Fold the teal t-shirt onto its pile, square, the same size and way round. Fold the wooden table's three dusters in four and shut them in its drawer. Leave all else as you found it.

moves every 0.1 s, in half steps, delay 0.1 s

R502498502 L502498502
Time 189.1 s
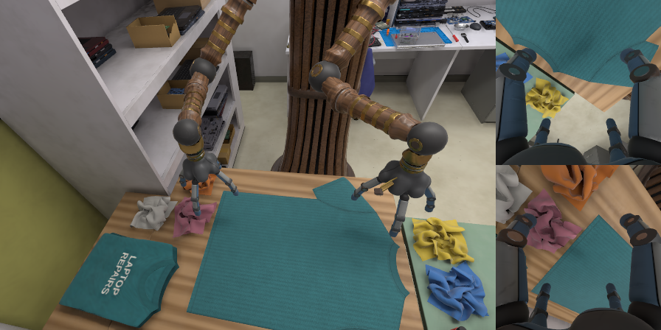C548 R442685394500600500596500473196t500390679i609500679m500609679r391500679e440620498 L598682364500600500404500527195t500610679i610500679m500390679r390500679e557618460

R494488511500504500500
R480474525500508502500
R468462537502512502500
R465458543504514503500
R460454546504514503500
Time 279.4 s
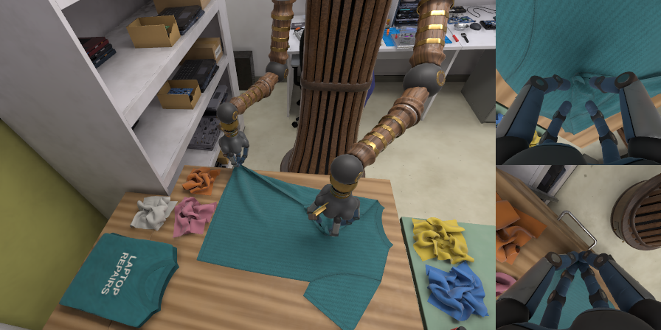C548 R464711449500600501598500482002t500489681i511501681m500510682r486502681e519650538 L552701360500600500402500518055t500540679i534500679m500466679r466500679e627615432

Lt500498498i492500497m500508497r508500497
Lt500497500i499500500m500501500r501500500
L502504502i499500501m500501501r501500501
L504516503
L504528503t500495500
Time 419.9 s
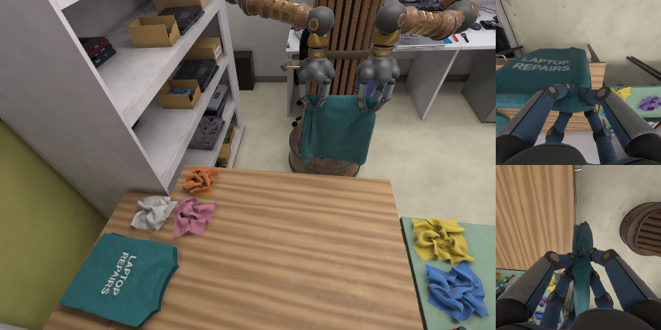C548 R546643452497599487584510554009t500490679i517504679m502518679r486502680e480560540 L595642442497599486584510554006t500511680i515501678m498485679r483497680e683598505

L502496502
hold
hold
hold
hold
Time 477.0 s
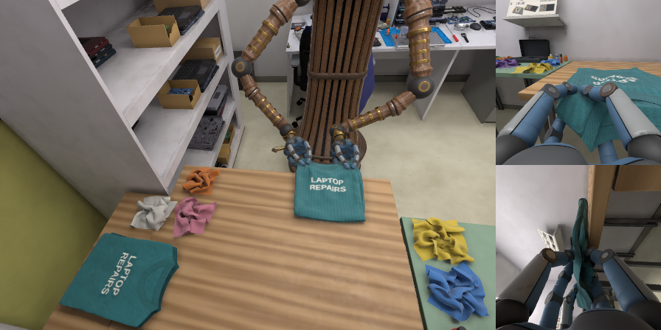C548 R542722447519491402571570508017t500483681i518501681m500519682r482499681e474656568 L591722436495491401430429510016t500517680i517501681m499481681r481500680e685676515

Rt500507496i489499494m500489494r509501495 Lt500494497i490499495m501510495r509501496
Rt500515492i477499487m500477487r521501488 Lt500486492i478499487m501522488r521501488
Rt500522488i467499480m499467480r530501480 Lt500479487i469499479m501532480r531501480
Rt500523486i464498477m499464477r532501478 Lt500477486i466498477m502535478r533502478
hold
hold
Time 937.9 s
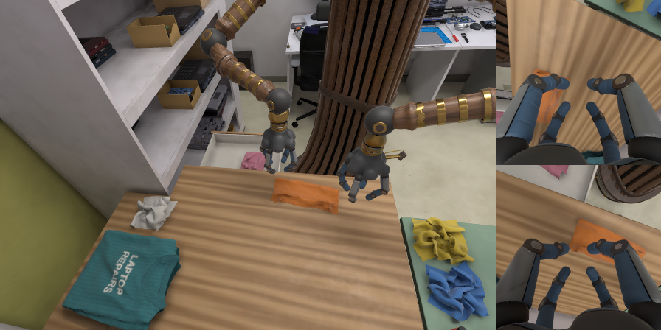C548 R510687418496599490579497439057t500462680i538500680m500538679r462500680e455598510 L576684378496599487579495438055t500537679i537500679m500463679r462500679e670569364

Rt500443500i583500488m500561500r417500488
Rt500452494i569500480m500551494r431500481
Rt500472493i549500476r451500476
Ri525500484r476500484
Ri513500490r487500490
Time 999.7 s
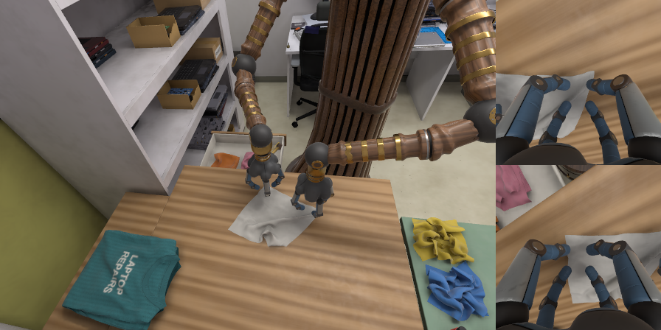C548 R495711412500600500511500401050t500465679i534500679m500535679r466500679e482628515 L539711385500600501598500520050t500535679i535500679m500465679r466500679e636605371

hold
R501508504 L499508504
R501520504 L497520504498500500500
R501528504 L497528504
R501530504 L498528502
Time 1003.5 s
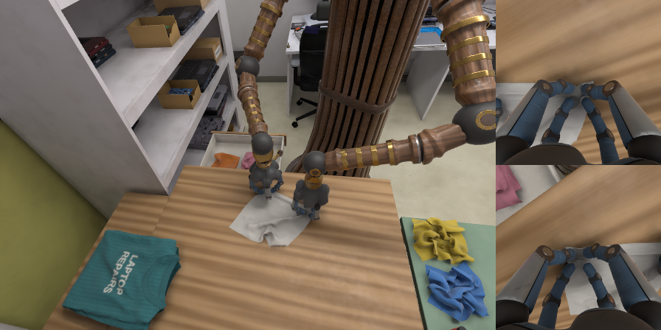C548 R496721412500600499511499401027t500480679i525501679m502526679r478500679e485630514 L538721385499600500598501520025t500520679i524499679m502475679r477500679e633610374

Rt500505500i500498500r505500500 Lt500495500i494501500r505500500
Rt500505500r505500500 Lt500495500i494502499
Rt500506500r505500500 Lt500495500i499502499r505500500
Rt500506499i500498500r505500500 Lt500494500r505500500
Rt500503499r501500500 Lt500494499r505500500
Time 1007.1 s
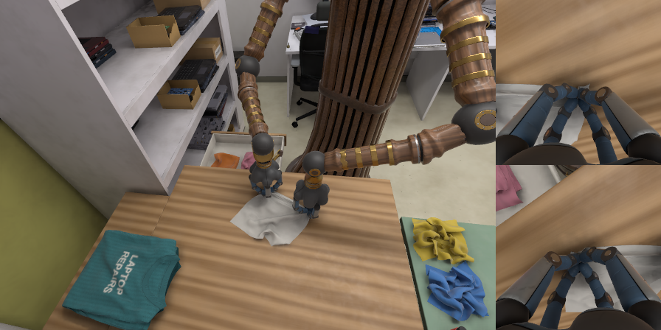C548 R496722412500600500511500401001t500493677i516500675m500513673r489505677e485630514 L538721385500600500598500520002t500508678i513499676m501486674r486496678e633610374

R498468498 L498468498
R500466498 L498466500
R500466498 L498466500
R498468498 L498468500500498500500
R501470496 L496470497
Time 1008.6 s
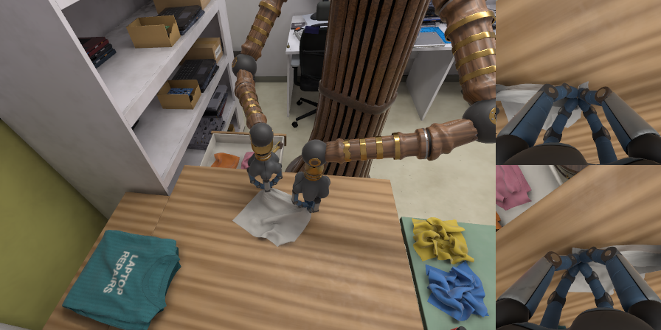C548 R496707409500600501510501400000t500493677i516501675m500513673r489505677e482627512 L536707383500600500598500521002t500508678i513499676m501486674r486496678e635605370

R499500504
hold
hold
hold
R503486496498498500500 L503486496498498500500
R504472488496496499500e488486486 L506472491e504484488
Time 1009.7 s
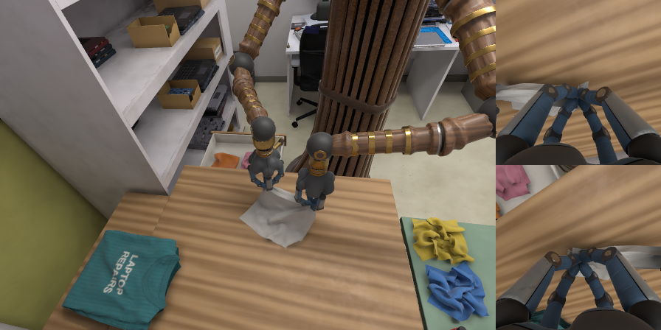C548 R498697404498600498515498401000t500493677i516501675m500513672r489505677e480624509 L539697378499600497597502524002t500508678i513499677m501486674r486497678e639600368

R510452477496494501500 L513452484496496501500
R512452476496492501500 L513452484496496501500
R514452478496492501500 L515450484496496501500
R514450476496494501500 L517450484496496501500e520472489
R514448476493494503500 L519450485496494501500e522472489
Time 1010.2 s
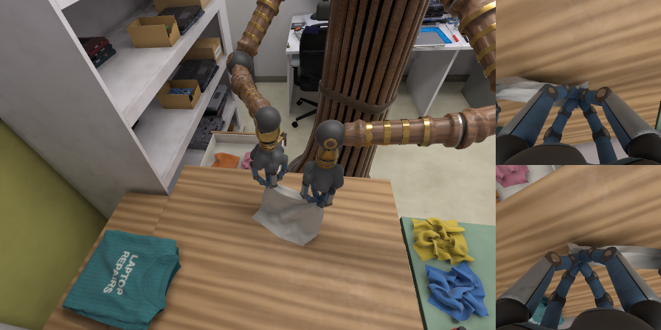C548 R501684396497600494522495403000t500493677i516501675m500513672r489505677e478619503 L542684373497600493596505528002t500508678i513499677m501486674r486497678e645594366

R516450476493492503500 L519452485496494501500
R516452476496492501500e493472470 L521452485496496501500
R518452479496494501500e493470470 L521452483495496503500
R518454479495494503500 L520454487495494503500
R520456479495494503500 L520458487496494501500
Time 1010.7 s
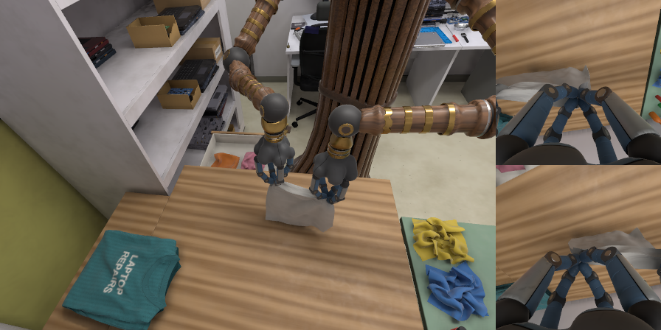C548 R505671389495599489528491404000t500493677i516500675m500513672r489505677e476613496 L548671368495599489594509532002t500508678i513499677m500486674r486497678e653587364

R517458481494494501500 L520460487496496501500
R517462482494494501500 L520462489496496501500
R517464484496494501500 L520464491496496501500
R516466486498494502500 L518466491496496501500
R514470488498496502500 L515472492
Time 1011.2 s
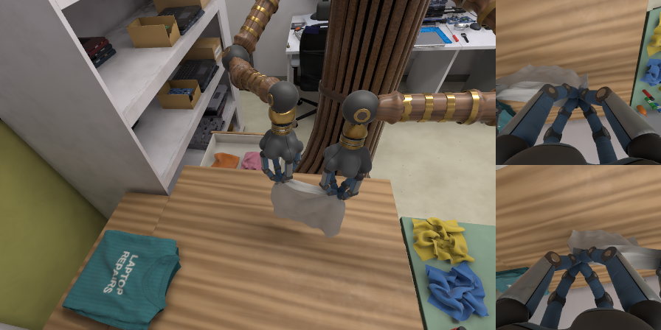C548 R510660382494599485534488407000t500493677i516500675m500513672r489505677e476608490 L553660363493599485593512536002t500508678i513499677m500486674r486497678e661582364

R507484495 L509484497498498500500
R502494500
R499498504498498500500 L499498504
R499498504
hold
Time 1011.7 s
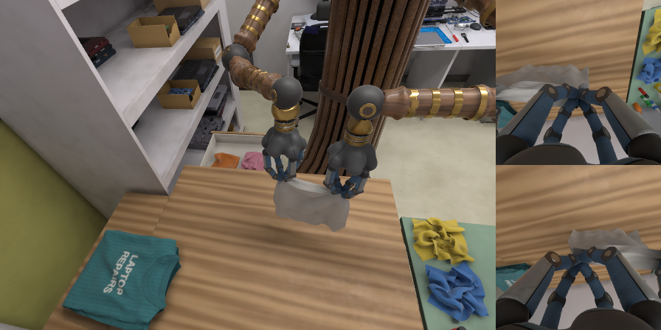C548 R511657381494598483536487408000t500493677i516500675m501513672r489505677e477606488 L555658362494598484592512537002t500508678i513499677m500486674r486497678e663580364

hold
hold
R500498502
hold
hold
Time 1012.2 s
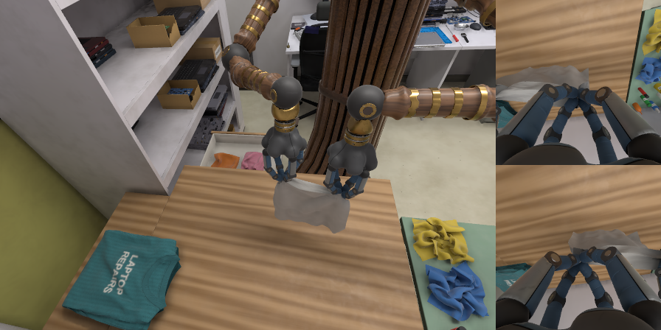C548 R511657381494598483536487408000t500493677i516500675m501513672r489505677e477606488 L555658362494598484592512537002t500508678i513499677m500486674r486497678e663580364

hold
hold
hold
hold
hold
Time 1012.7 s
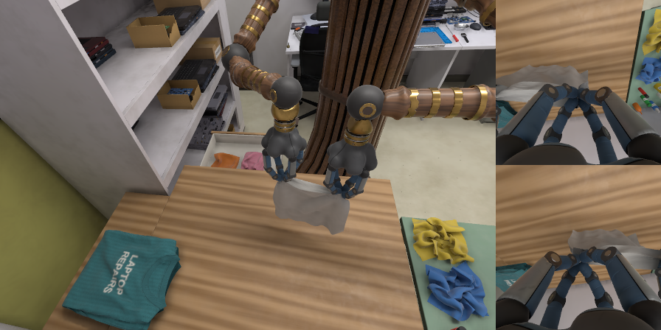C548 R511657381494598483536487408000t500493677i516500675m501513672r489505677e477606488 L555658362494598484592512537002t500508678i513499677m500486674r486497678e663580364

hold
hold
hold
hold
hold
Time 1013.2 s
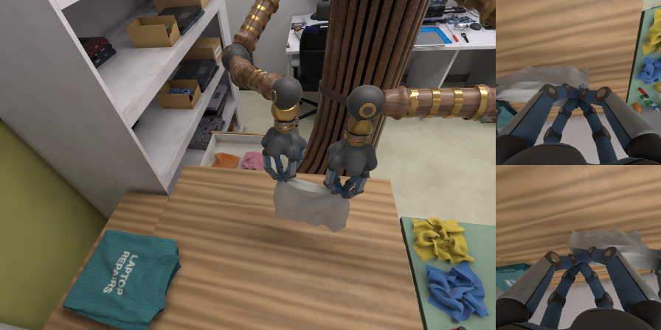C548 R511657381494598483536487408000t500493677i516500675m501513672r489505677e477606488 L555658362494598484592512537002t500508678i513499677m500486674r486497678e663580364

hold
hold
hold
hold
hold
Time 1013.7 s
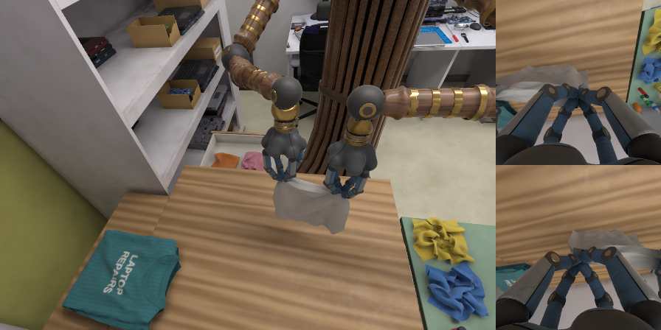C548 R511657381494598483536487408000t500493677i516500675m501513672r489505677e477606488 L555658362494598484592512537002t500508678i513499677m500486674r486497678e663580364

hold
hold
hold
R503500519 L503500519e498498498
R507504534502500500500 L507504534502500500500
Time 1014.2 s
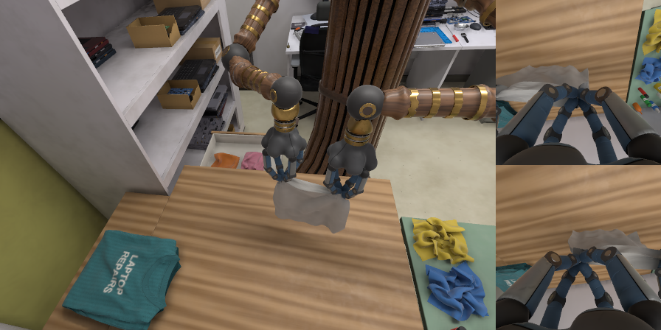C548 R511657381494598483536487408000t500493677i516500675m501513672r489505677e477606488 L555658363494598484592512537002t500508678i513499677m500486674r486497678e663580364

R509508544 L509506544
R512508549502500498500 L510506550502500498500
R512508553504500499500e494516527 L511508555
R511510555e494514527 L511510555502500498500
R511510556504500501500 L511510556504500499500
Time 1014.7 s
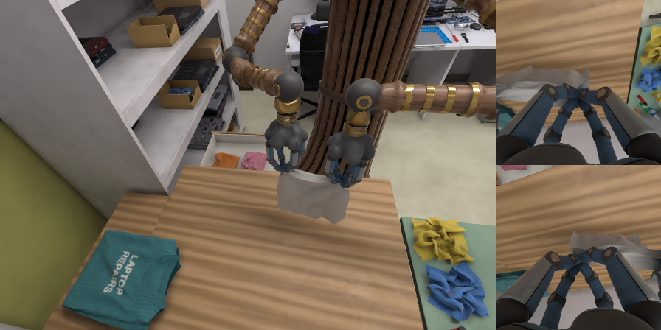C548 R514660393495599485535488407000t500493677i516500675m501513672r489505677e475612496 L558660375494599485592511537002t500508678i513499677m500486674r486497678e664583366

R513510559504500499500 L513510557504500499500
R513510557504500499500 L513510557504500499500
R513510557504500499500 L511510556
R512510553504500499500 L512508553502500498500
R510510548e496512524 L510508548502500498500
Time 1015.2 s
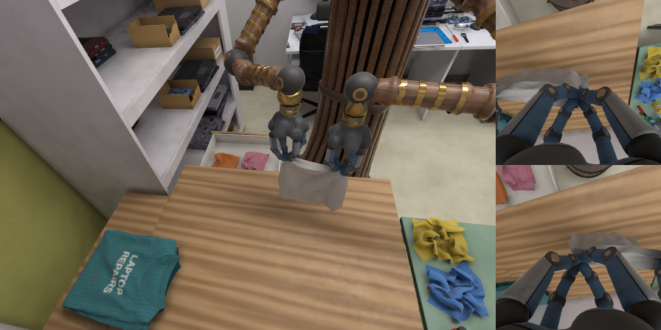C548 R518663409496599488535490407000t500493677i516500675m501513672r489505677e475618506 L561663390495599489592509537002t500508678i513499677m500486674r486497678e664588369

R509508542504498501500e483496518 L509508544504500499500
R506506535e476484510 L508506538
R504502523e481486503 L505502521
Re492494499 L501500508
hold
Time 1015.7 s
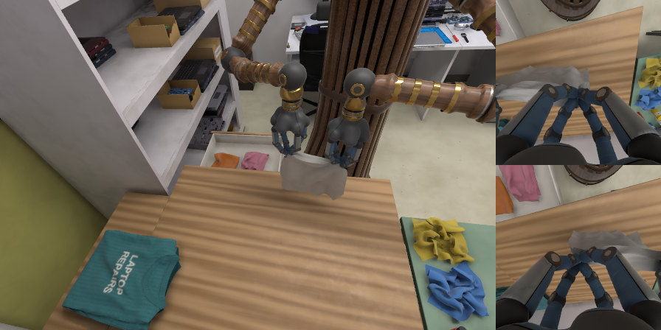C548 R520665417495599490536492407000t500493677i516500675m501513672r489505677e472619512 L563665399496599490593508537002t500508678i513499677m500486674r486497678e664592370

hold
hold
R500500502
R498508500500500498500 L500508500
R496516497502500498500 L499518496
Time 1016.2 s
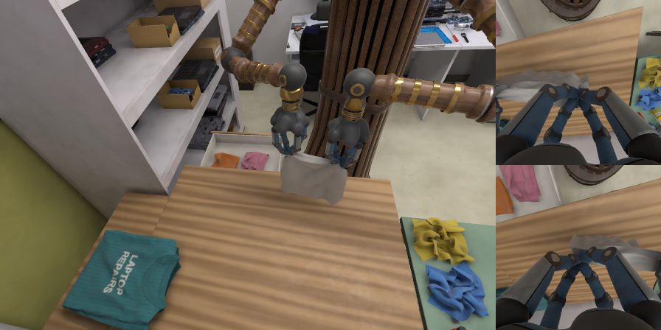C548 R520665417496599490536493407000t500493677i516500675m501513672r489505677e472618512 L563665399496599491593507537002t500508678i513499677m500486674r486497678e664592370

R495522493 L497522491500498498500
R496524489 L495522491
R496524489500500498500 L494522489502500500500e494500499
R494522489 L494522487
R492522485500500500500 L494522485500500500500
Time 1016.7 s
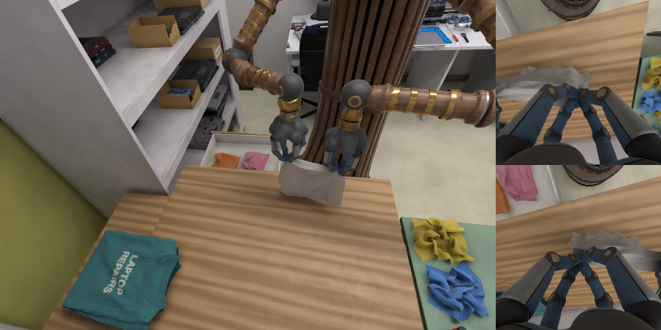C548 R519672414497600492536494407000t500493677i516500675m501513672r489505677e473619511 L562672395497600492592506538002t500508678i513499677m500486674r486497678e663593371

R491520480 L493520483
R490520476 L490520476
R488520474 L488520474
R488520476 L488520474
R488520474 L488520474
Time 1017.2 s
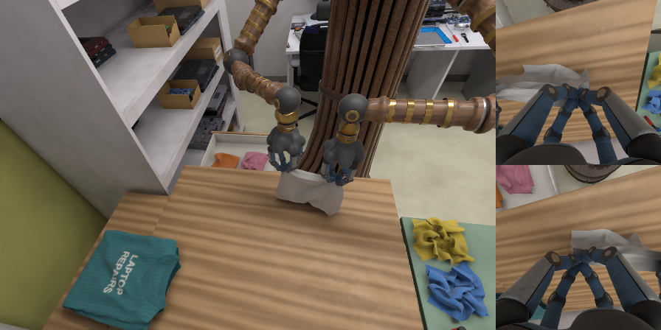C548 R516679407497600493536494407000t500493677i516500675m501513672r489505677e474618507 L559678388497600492592506538002t500508678i513499677m500486674r486497678e662594371

R488520474 L488520474498500502500
R488520474496500501500 L488520472496500501500
R488522474e503492484 L490520472496500501500
R486522471496500501500e503490482 L488520472
R486520471496500501500 L486520471495500503500
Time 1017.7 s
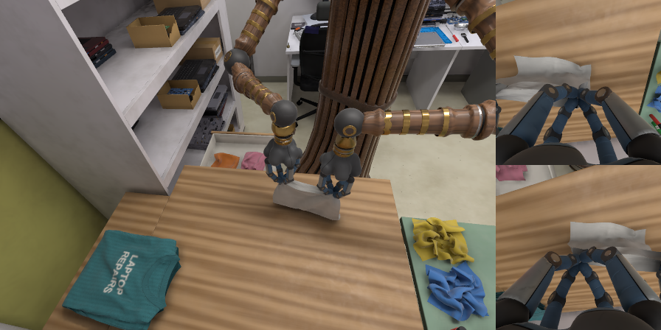C548 R512685399496600492536493407000t500493677i516500675m501513672r489505677e476617502 L556685380496599490592507537002t500508678i513499677m500486674r486497678e659595370

R488520474496500501500 L488522472
R488520474494500501500 L488522474496500501500
R488522472 L488520474496500501500
R488520474496500501500 L488518474
R488518474493500503500 L488518472495500503500
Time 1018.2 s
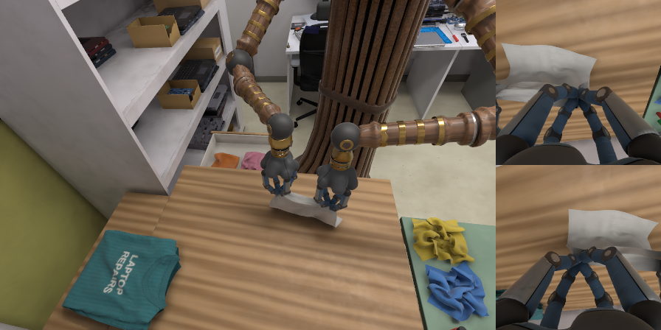C548 R508692390496599489536491407000t500493677i516500675m501513672r489505677e478616498 L552691371495599487592509537002t500508678i513499677m500486674r486497678e657596370

R488518474493500503500 L490518472493500503500e486502496
R488518476 L490518474
R490518476494500501500 L490516476496500501500
R490516476493500503500 L489516478495500503500
R491516478495500503500 L489516478495500503500
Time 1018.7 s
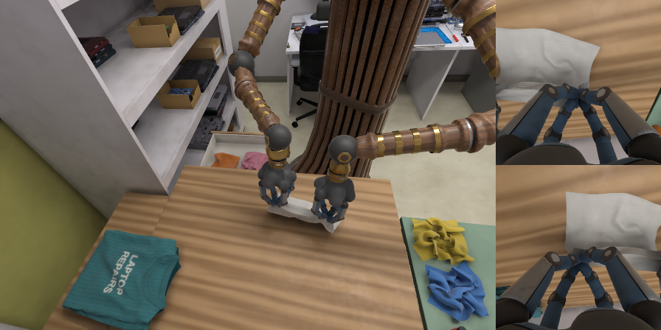C548 R505697382494599484536488408000t500493677i516500675m501513672r489505677e481615493 L549697363494598484592512537002t500508678i513499677m500486674r486497678e653597370

R491514478496500501500 L491514478494500501500
R491514480496500501500 L491512478496498501500
R491512482494500501500 L491512482495500503500
R490510484e506490485 L492512485
R494510487496500501500 L494510487
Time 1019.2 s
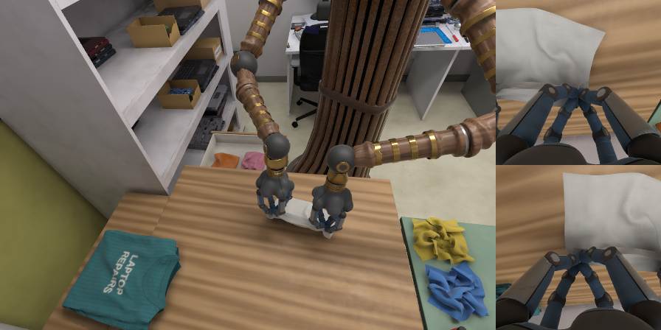C548 R502702375492598481536485408000t500493677i516500675m501512672r489505677e484614489 L546702357492598480592515536002t500508678i513499677m500486674r486497678e651599370

R497504493 L497504491
L500500500498500502500
hold
hold
hold
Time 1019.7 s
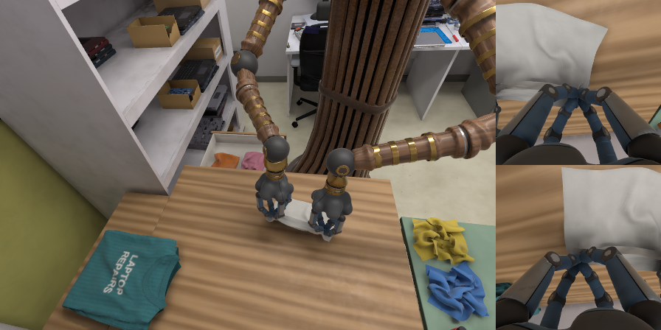C548 R501703373492598480536484408000t500493677i516500675m501512672r489505677e484613488 L545703355491597479592516536002t500508678i513499677m500486674r486497678e650600370

hold
R505500509500502500500 L503498507500500498500
R509498518502504500500 L508498513502504498500
R513498522502504500500 L509498518502506498500
R515498523502506498500 L511498520502506498500
R514500525502506498500 L511498520504506499500
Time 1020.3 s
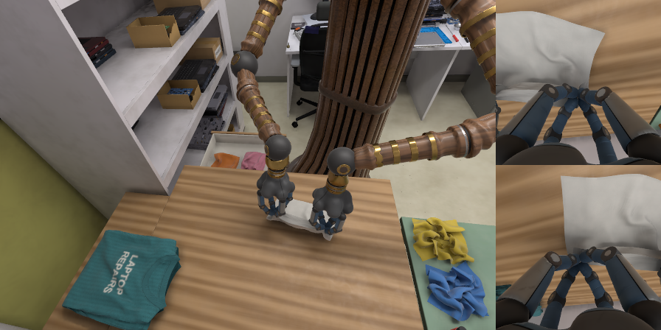C548 R503703376491598481534485407000t500493677i516500675m501512672r489505677e484614490 L547703357492598481593515534002t500508678i513499677m500486674r486497678e651599370

R512498524502506498500 L509500520504506499500
R512500526502506498500 L509500522505506497500
R514502529502506498500 L508502524505506497500
R514502529504506499500 L509504522505506497500e495494495
R512502528504506499500 L509508522507506497500e493496495
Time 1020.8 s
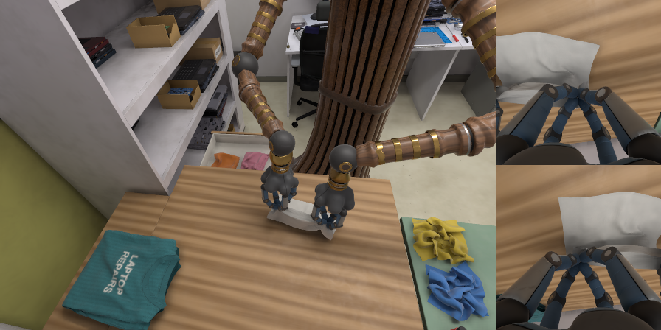C548 R507704383492598484528487405000t500493677i516500675m501512672r489505677e485618494 L549703362493599485595512529002t500508678i513499677m500486674r486497678e653599370

R511508530507506497500 L509510522507504497500e492500497
R513512531507506495500 L507514521507504497500
R511512530507504497500e502502502 L507514521507506497500
R510514528507504497500 L507514521507504497500
R508514524507504497500 L507514517505502497500
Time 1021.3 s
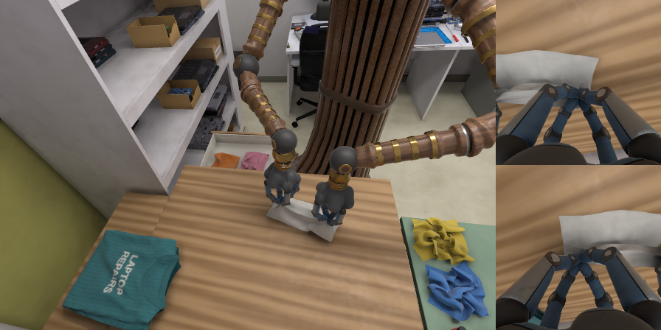C548 R511706390494599489523491403000t500493677i516501675m501512672r489505677e485621497 L552707368495600491597507525002t500508678i513499677m500486674r486497678e652598370

R509516522507504497500 L508516515505500497500
R509518520505502497500 L506516515505500497500
R509518520505500497500 L506516515
R507518517505500497500 L506514513502500498500
R506516513505500497500 L506514511505500497500
